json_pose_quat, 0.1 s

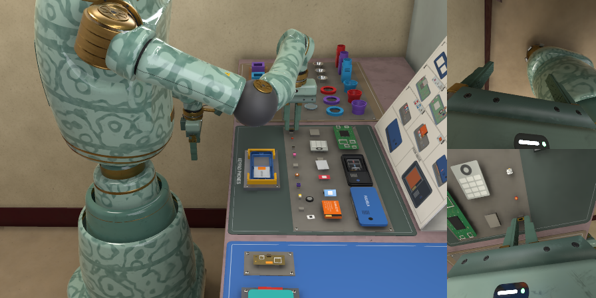R 470 -9 827, -1 -1 -100, -100 0 1, 13. L 169 309 570, -1 -1 -100, 1 -100 1, 110. Base. Camera 366 -1147 1433, -6 86 -51, 100 5 -4
{"right": {"position": [0.470, -0.009, 0.827], "rotation": [0.005, 0.709, -0.705, 0.000], "gripper": 0.013}, "left": {"position": [0.169, 0.309, 0.570], "rotation": [0.003, 1.000, 0.006, -0.004], "gripper": 0.110}, "base": [0.000, 0.000, 0.000]}

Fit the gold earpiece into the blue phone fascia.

{"right": {"position": [0.467, -0.017, 0.838], "gripper": 0.011}}
